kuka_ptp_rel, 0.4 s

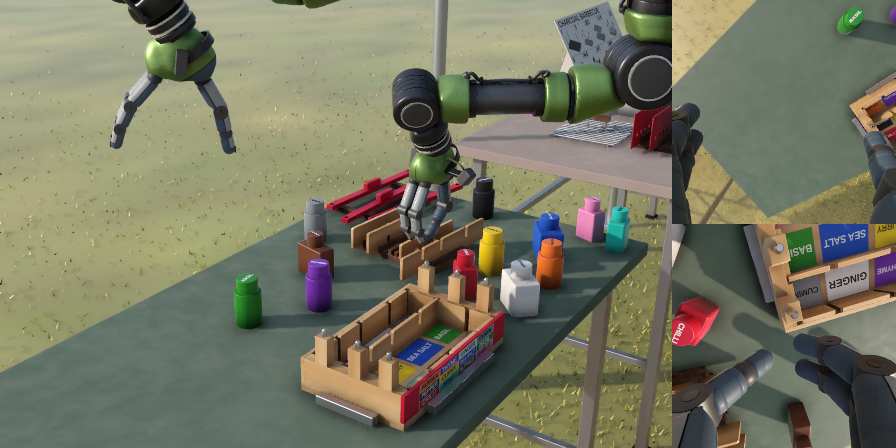R joints -9 -3 92 -23 -109 -50, 420 -195 931, 10 12 -99, 57 81 16, 16, tips 0 -17 146, 12 16 146, -12 16 146. L joints -8 61 30 20 -115 32, 737 88 1164, 17 -2 -99, -92 -36 -15, 126, tips 0 75 145, 12 -74 147, -12 -74 147. Torso joints 841. Base. Camera 310 1200 1529, 17 -91 -39, -98 -18 -1

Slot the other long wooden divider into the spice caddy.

R: PTP_REL {A1 2.31, A2 -2.76, A3 1.58, A4 -13.14, A5 12.72, A6 -26.18}
R: GRIP(15.7)
